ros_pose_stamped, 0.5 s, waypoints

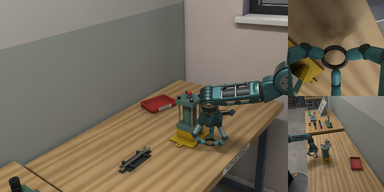R 358 194 39, 0 0 -100, -80 60 0, 43, tips 0 -32 137, 25 14 136, -25 14 136. Base. Camera -562 748 729, 87 -28 -41, -33 -94 -7
pose: {position: {x: 0.3581, y: 0.1937, z: 0.0391}, orientation: {x: -0.448, y: 0.894, z: 0.002, w: 0.001}}
gripper: {position: 0.0425}
thumb: {thumb_x: 0.0000, thumb_y: -0.0315, thumb_z: 0.1374}
index: {index_x: 0.0245, index_y: 0.0142, index_z: 0.1364}
middle: {middle_x: -0.0250, middle_y: 0.0144, middle_z: 0.1365}
base: {forward: 0.0000, left: 0.0000, turn_left: 0.000}

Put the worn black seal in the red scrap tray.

pose: {position: {x: 0.3575, y: 0.1934, z: 0.1117}, orientation: {x: -0.448, y: 0.894, z: 0.002, w: 0.000}}
gripper: {position: 0.0278}
thumb: {thumb_x: 0.0000, thumb_y: -0.0240, thumb_z: 0.1339}
index: {index_x: 0.0140, index_y: 0.0082, index_z: 0.1304}
middle: {middle_x: -0.0135, middle_y: 0.0079, middle_z: 0.1305}
base: {forward: -0.0001, left: 0.0000, turn_left: 0.001}
